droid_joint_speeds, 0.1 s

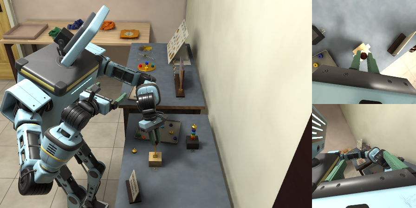R joints 77 45 -12 115 -55 67 -14, 411 -158 462, 5 100 -7, 99 -5 -14, 110. L joints 96 9 -68 86 -121 92 40, 556 -32 143, 29 -17 -94, -49 -87 1, 20. Torso joints 450. Base. Camera 900 -931 1014, -30 77 -56, 93 37 1

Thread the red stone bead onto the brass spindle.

[0.00, 0.00, 0.00, 0.00, 0.00, 0.00, 0.00, 0.00, -0.20, 0.03, -0.14, -0.02, -0.16, -0.21, 0.00, 1.00, 0.000, 0.000, 0.000, 0.00]
